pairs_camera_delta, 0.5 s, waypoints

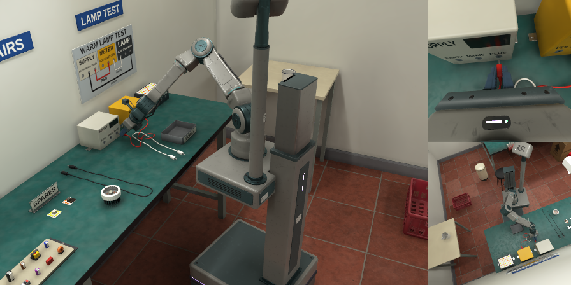R -432 -46 1993, -58 53 61, 41 -45 79, 11. Base. Camera 1008, -1 -86 -51

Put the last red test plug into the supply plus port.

position x=-12 y=-3 z=+5 rotation rx=+0.1 ry=-0.1 rz=+0.0 grip=-11 | base forward=+0 left=+0 turn_left=+0.0
